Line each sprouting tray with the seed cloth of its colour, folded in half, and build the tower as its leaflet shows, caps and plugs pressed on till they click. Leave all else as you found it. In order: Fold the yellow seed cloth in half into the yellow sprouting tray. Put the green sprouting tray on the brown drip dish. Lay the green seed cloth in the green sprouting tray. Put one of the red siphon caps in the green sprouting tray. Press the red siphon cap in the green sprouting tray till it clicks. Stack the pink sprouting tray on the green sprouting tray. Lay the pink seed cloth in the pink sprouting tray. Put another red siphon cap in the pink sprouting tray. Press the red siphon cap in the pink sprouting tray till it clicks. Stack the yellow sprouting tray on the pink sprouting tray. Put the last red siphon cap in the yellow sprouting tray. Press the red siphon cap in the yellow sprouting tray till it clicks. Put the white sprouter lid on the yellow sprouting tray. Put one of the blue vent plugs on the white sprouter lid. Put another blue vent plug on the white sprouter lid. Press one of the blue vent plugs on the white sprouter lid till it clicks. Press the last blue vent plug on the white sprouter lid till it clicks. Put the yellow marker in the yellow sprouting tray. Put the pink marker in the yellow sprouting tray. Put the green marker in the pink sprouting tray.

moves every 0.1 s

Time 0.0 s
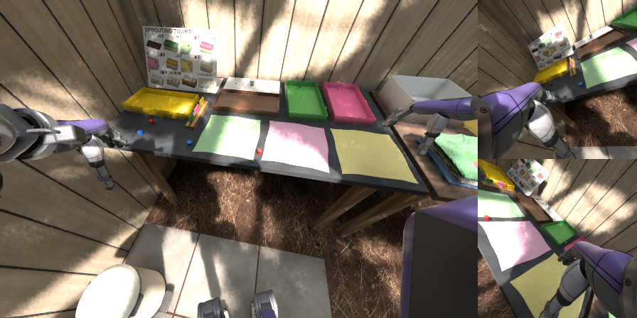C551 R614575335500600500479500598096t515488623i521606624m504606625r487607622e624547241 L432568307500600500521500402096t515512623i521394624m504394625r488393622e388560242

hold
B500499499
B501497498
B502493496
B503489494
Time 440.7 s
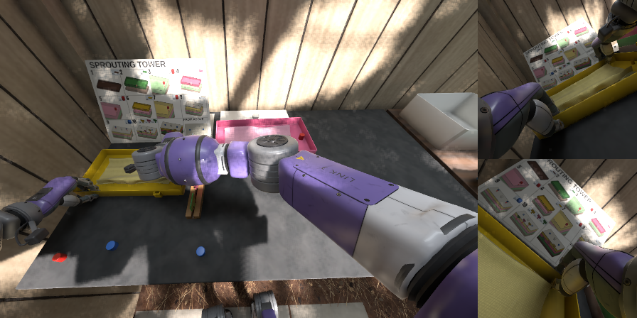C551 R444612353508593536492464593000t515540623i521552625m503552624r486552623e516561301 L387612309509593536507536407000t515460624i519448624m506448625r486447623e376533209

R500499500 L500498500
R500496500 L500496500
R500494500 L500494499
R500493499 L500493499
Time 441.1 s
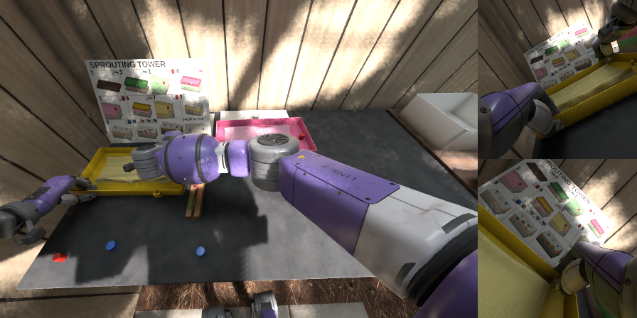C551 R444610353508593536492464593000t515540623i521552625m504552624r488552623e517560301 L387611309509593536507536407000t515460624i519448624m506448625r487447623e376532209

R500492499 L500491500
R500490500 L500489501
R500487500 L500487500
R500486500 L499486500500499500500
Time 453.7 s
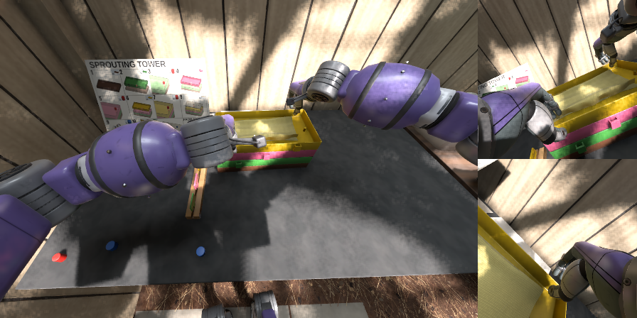C551 R550583381515595525485477596020t515529624i520564625m504564625r488565621e602538294 L495583335516595526515523404026t515474624i521433625m504433626r488433621e419557280

R505487497506498505500 L497488497506501505500
R504487497505497506500 L497488497506501505500
R505487498505497505500 L497488497505501505500
R505488498505498504500 L497489498505501505500
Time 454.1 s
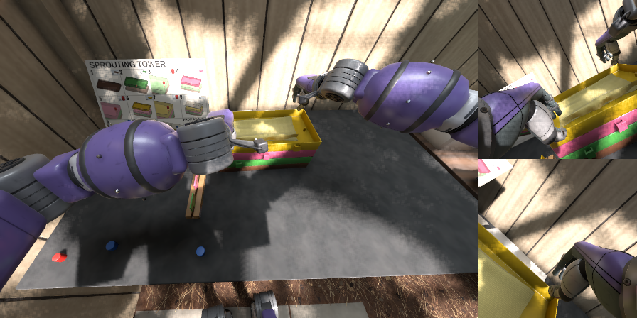C551 R552578381507594534483468593020t515529624i520564625m504564625r488565621e607537289 L494577334510594534511533406026t515474624i521433625m504433626r488433621e418555281

R503492499503499503500 L498494499503501503500
L499498499
hold
hold
hold
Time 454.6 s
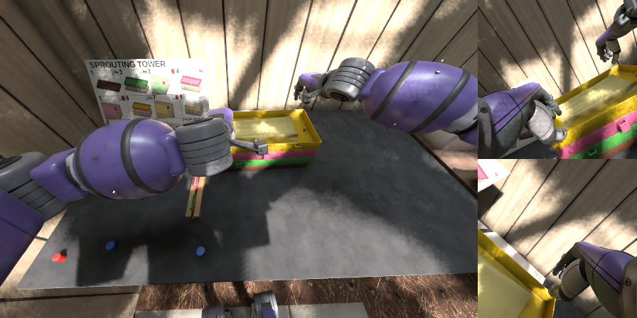C551 R553576381504593536483465592020t515529624i520564625m504564625r488565621e608537287 L493576334508593536509535407026t515474624i521433625m504433626r488433621e418554281

Lt500504501i500494501m500504497
Lt499515502i498481502m501516486r500512493
Lt499528501i496469500m501522469r501523477
Lt500533498i495469497m502519459r502527457
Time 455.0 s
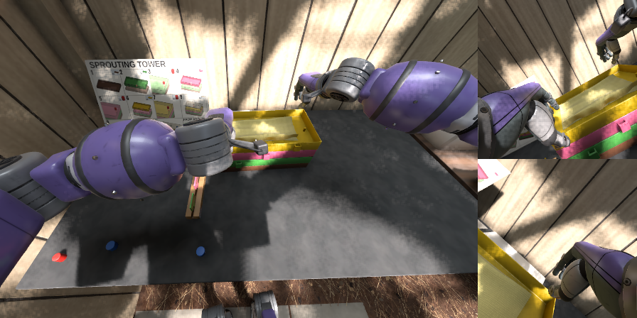C551 R553576381504593536483465592020t515529624i520564625m504564625r488565621e608537287 L493576334508593536509535407041t514487626i519415627m505448611r488445613e418554281

Lt501525497i497479496m501508465r502515453
Li498490497m501502482r501504469
Li499497499m500501494r501500489
Lm500500496r500499497
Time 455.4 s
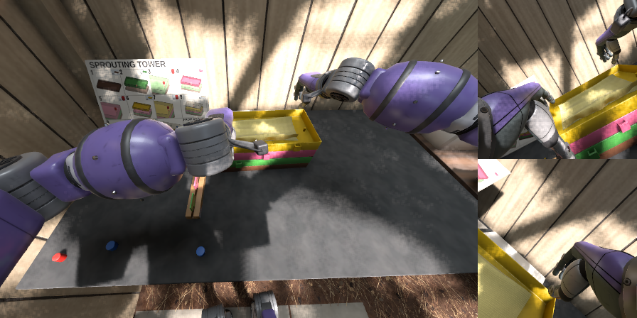C551 R553576381504593536483465592020t515529624i520564625m504564625r488565621e608537287 L493576334508593536509535407071t515512623i515394623m506457577r490460568e418554282

hold
Lm500499498
Lr500500499
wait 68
R502498499501495500500 L483504497500498500500t500497501i500510502e486498492
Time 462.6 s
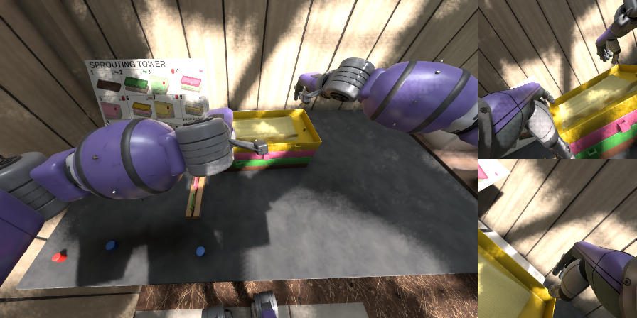C551 R553576381504593536483465592020t515529624i520564625m504564625r488565621e608537287 L493576334508593536509535407072t515512623i515395623m506456574r490460566e418554282

R505496498501491500500 L465509493500496500500t500491501i500515502e472499482
R506495498500490500500 L458510491500495500500t500489501i500517501e467501476
R506496498500490500500 L458511490500495500500t500489500i500513500e468501473
R506496498500490500500 L458511491500495501500t499488500i500512500e469500471
